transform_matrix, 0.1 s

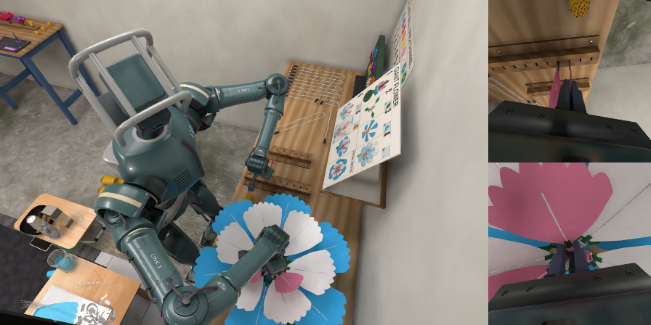R 418 -179 950, -10 -9 -99, -67 74 0, 16. L 313 214 915, -2 49 -87, -94 30 19, 2. Base. Camera 453 -434 1877, -19 56 -81, 96 28 -3
right matrix: -0.735 -0.671 -0.100 0.418 -0.665 0.741 -0.093 -0.179 0.137 -0.002 -0.991 0.950; gripper: 0.016
left matrix: -0.353 -0.935 -0.018 0.313 -0.816 0.299 0.494 0.214 -0.457 0.190 -0.869 0.915; gripper: 0.002
base: 0.000 0.000 0.000

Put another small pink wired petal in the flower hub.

right matrix: -0.735 -0.671 -0.100 0.419 -0.664 0.742 -0.092 -0.178 0.136 -0.001 -0.991 0.950; gripper: 0.024
left matrix: -0.350 -0.937 -0.012 0.314 -0.819 0.300 0.490 0.215 -0.455 0.181 -0.872 0.917; gripper: 0.000
